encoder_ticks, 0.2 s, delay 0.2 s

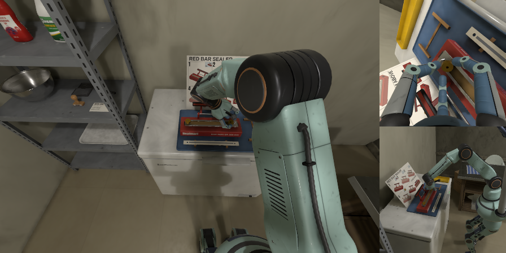R joints -17 35 92 -47 63 -49, 527 5 109, 9 -62 -78, -5 77 -63, 33, tips 0 -14 146, 26 15 146, -26 15 146. Torso joints 272. Base. Head 0 52. Camera 48 210 665, 62 0 -79, 0 -100 0
1852,2444,3091,1510,2767,1493,33,0,-14,146,26,15,146,-26,15,146,272,0,0,2048,2048,2639

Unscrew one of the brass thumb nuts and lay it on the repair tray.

1862,2453,3094,1502,2752,1497,33,0,-14,146,25,14,147,-26,15,146,272,0,0,2048,2048,2639
